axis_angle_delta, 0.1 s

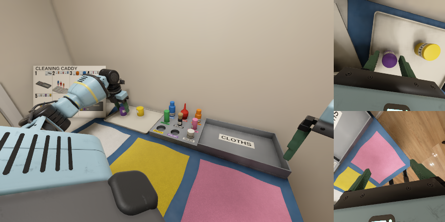R 498 19 203, 0 0 -100, 0 -100 0, 110. L 356 765 40, 19 10 -98, 49 -87 0, 55. Base. Head 55 30. Camera 190 74 408, 50 71 -50, 82 -57 0

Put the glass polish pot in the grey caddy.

right position: 0.0 0.0 0.0
left position: 0.0 0.0 -0.3; rotation: 0.35 -0.59 -0.73 0.1
head: -0.1 0.0
